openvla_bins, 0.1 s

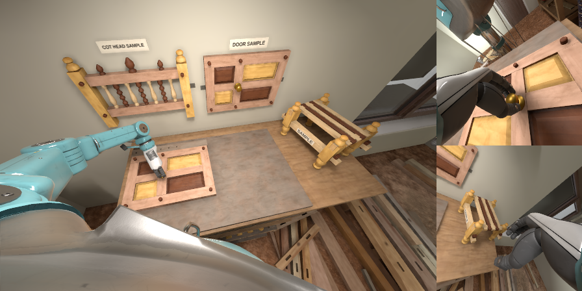R 549 23 353, 9 48 87, 41 -81 41, 58, tips 15 11 125, 21 84 126, 5 84 126. L -285 129 712, 1 63 78, -62 -61 50, 23, tips 17 -29 124, 24 -66 125, 7 -66 125. Base. Head 19 50. Camera 702, 0 -64 -77

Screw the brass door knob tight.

128 128 128 128 128 128 155 128 128 128 128 128 128 128 128 128 128 128 128 128 156 162 20 128 128 128 128 128 128 128 128 128 128 128 128 128 128
